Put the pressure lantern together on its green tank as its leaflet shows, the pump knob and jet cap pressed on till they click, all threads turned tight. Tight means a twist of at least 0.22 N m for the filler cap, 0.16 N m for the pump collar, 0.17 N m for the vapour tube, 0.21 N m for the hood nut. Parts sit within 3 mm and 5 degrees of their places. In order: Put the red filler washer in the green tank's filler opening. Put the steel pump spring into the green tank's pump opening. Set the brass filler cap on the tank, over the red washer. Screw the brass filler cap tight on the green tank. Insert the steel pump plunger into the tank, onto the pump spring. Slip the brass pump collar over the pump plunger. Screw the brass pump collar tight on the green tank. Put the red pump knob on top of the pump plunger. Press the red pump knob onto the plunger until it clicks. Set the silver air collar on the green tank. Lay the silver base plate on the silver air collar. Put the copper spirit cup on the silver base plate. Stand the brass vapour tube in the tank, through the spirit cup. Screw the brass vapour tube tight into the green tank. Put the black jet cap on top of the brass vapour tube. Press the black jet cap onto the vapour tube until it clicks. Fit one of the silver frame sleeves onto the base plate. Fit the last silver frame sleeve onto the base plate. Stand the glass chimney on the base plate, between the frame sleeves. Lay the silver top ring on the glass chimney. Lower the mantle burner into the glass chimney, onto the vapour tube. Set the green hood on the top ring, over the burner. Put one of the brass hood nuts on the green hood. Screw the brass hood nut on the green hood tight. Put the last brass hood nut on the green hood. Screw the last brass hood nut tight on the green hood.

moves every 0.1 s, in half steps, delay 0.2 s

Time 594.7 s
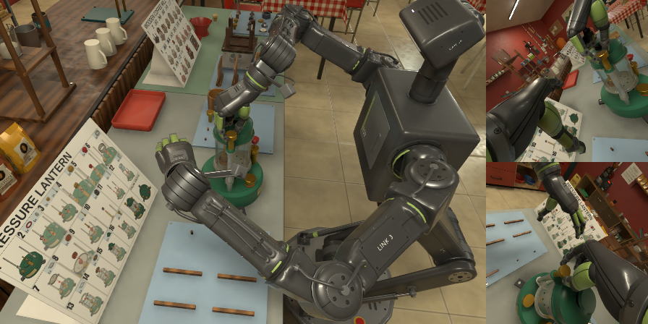C545 R496633408498600501406499465008t506530624i524562625m506545569r490542562l478541556e538596491 L471640381489592536529538412096t515524616i521382617m504382618r488381614l472386595e541633311

Rt508513496i498488496
Rt503499499i498501500
Rt502496499i499504500
Rt501496500i499504500
R502498502t495498500i504503500
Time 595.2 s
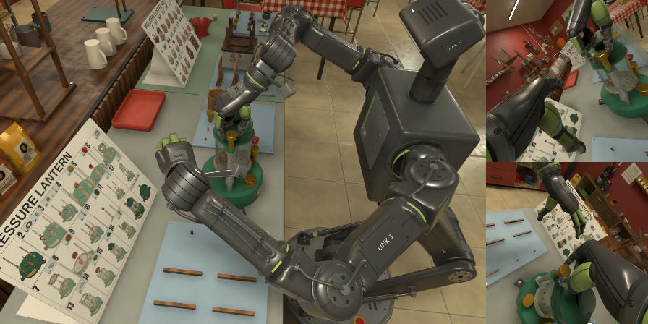C545 R496633408498600501406499465013t515527625i515564625m506545569r490542562l478541556e538596491 L471640381489592536529538412096t515524616i521382617m504382618r488381614l472386595e542633311

Rt488501500i511499500
Rt484506500i515494500
Rt487508500i513492500
Rt496509500i505492499
Rt505511500i497490498
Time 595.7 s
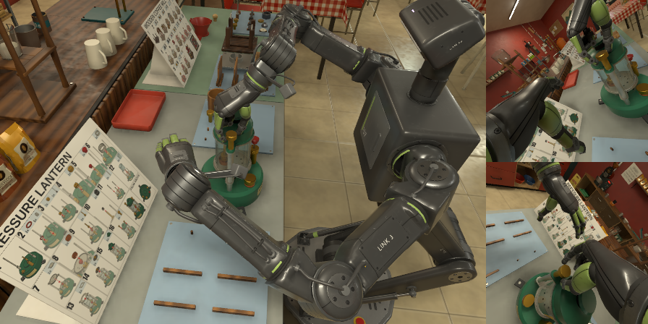C545 R496633408498600501406499465016t504525624i526566626m506545569r490542562l478541556e538596491 L471640381489592536529538412096t515524616i521382617m504382618r488381614l472386595e542633311

Rt510512499i493488497
Rt511507499i494491497
Ri494492497
Rt510506499
Rt510507498i494492496
